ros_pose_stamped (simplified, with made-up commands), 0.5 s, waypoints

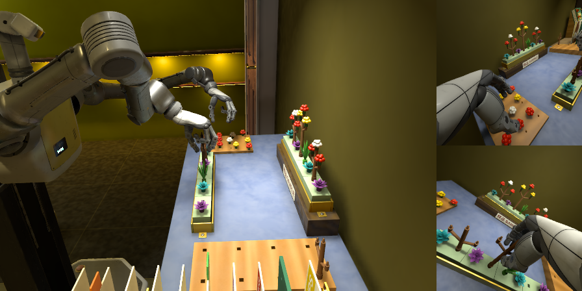R 570 23 145, 13 1 -99, 99 -6 13, 24, tips 15 31 134, 25 70 135, 6 70 135, -11 43 71. L 632 378 111, -9 -42 -90, -91 40 -9, 62, tips 12 -12 134, 25 -89 136, 7 -90 135, -11 -44 71. Base. Camera 640 -918 586, -2 91 -42, 100 0 -5
right_pose: {position: {x: 0.5699, y: 0.0229, z: 0.1453}, orientation: {x: 0.727, y: 0.683, z: 0.048, w: 0.041}}
right_gripper: {position: 0.0237}
right_thumb: {thumb_x: 0.0153, thumb_y: 0.0306, thumb_z: 0.1342}
right_index: {index_x: 0.0251, index_y: 0.0704, index_z: 0.1350}
right_middle: {middle_x: 0.0064, middle_y: 0.0705, middle_z: 0.1353}
right_ring: {ring_x: -0.0111, ring_y: 0.0434, ring_z: 0.0713}
left_pose: {position: {x: 0.6320, y: 0.3780, z: 0.1111}, orientation: {x: 0.526, y: -0.822, z: 0.154, w: 0.154}}
left_gripper: {position: 0.0618}
left_thumb: {thumb_x: 0.0122, thumb_y: -0.0118, thumb_z: 0.1339}
left_index: {index_x: 0.0252, index_y: -0.0895, index_z: 0.1357}
left_middle: {middle_x: 0.0073, middle_y: -0.0901, middle_z: 0.1350}
left_ring: {ring_x: -0.0111, ring_y: -0.0439, ring_z: 0.0711}
base: {forward: 0.0000, left: 0.0000, turn_left: 0.000}

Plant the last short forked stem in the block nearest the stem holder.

right_pose: {position: {x: 0.5725, y: 0.0188, z: 0.2012}, orientation: {x: 0.727, y: 0.683, z: 0.048, w: 0.041}}
right_gripper: {position: 0.0235}
right_thumb: {thumb_x: 0.0154, thumb_y: 0.0301, thumb_z: 0.1343}
right_index: {index_x: 0.0251, index_y: 0.0713, index_z: 0.1350}
right_middle: {middle_x: 0.0064, middle_y: 0.0715, middle_z: 0.1353}
right_ring: {ring_x: -0.0111, ring_y: 0.0434, ring_z: 0.0715}
left_pose: {position: {x: 0.6319, y: 0.3781, z: 0.1110}, orientation: {x: 0.526, y: -0.822, z: 0.154, w: 0.154}}
left_gripper: {position: 0.0619}
left_thumb: {thumb_x: 0.0126, thumb_y: -0.0119, thumb_z: 0.1339}
left_ring: {ring_x: -0.0112, ring_y: -0.0441, ring_z: 0.0708}
base: {forward: -0.0001, left: 0.0001, turn_left: 0.000}
